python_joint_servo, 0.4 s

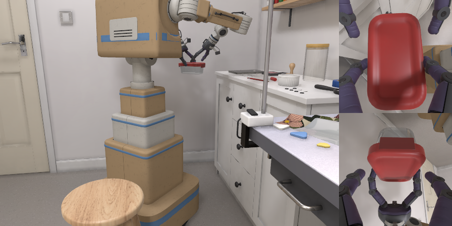R joints 76 34 -66 92 -70 10 -34, 431 -84 895, 0 67 -74, -100 0 0, 109, tips 0 -64 146, 0 62 147. L joints 78 10 -68 78 -74 -4 151, 430 -29 871, 1 -56 -83, -100 0 -2, 91, tips 0 54 146, 0 -53 147. Torso joints 433. Camera -1031 -978 979, 77 59 -24, 61 -79 -2
right.servo_j([1.327, 0.590, -1.153, 1.607, -1.225, 0.182, -0.585])
right.gripper.move(0.109)
right.move_thumb(0.000, -0.064, 0.146)
right.move_index(0.000, 0.062, 0.147)
left.servo_j([1.358, 0.172, -1.193, 1.363, -1.295, -0.073, 2.642])
left.gripper.move(0.091)
left.move_thumb(0.000, 0.054, 0.146)
left.move_index(0.000, -0.053, 0.147)
torso.move(0.433)

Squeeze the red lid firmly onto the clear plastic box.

right.servo_j([1.275, 0.536, -1.184, 1.579, -1.162, 0.119, -0.620])
left.servo_j([1.358, 0.172, -1.192, 1.364, -1.296, -0.073, 2.642])
left.gripper.move(0.076)
left.move_thumb(0.000, 0.028, 0.144)
left.move_index(0.000, -0.014, 0.142)
